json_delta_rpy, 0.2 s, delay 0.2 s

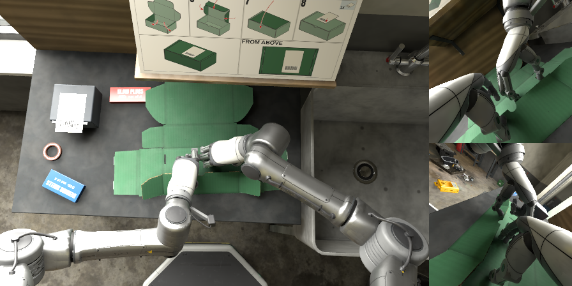R 545 -55 18, 2 1 -100, -5 100 1, 69, tips 12 8 134, 24 92 135, 6 93 135, -12 94 131. L 521 32 41, 25 -2 -97, -96 10 -25, 22, tips 16 -24 119, 17 -78 123, 6 -47 80, -11 -44 71. Base. Camera 381 -26 1079, 20 0 -98, 1 -100 1

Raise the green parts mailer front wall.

{"left": {"grip": 0.19, "thumb": {"thumb_x": 0.0, "thumb_y": 0.6, "thumb_z": 2.4}}}
